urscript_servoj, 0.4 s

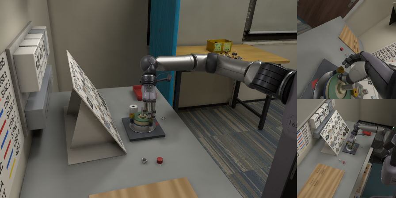R joints 118 100 66 91 -54 -76 -69, 392 -408 81, 6 10 -99, 55 83 12, 26, tips 12 20 104, 20 58 105, 5 59 105, -8 34 55. Torso joints 658. Base. Camera 872 263 546, -51 -74 -43, -83 56 4
servoj([2.0639, 1.7496, 1.1467, 1.5823, -0.9489, -1.3270, -1.1994])
rq_move(172)
set_thumb([0.012, 0.020, 0.104])
set_index([0.020, 0.058, 0.105])
set_middle([0.005, 0.059, 0.105])
set_ring([-0.008, 0.034, 0.055])
set_torso([0.658])
set_base([0.000, 0.000, 0.0000])

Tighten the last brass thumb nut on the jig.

servoj([2.0141, 1.4627, 1.0219, 1.2659, -0.7430, -1.6478, -1.7788])
set_thumb([0.012, 0.019, 0.104])
set_index([0.020, 0.059, 0.105])
set_base([0.000, 0.000, -0.0001])
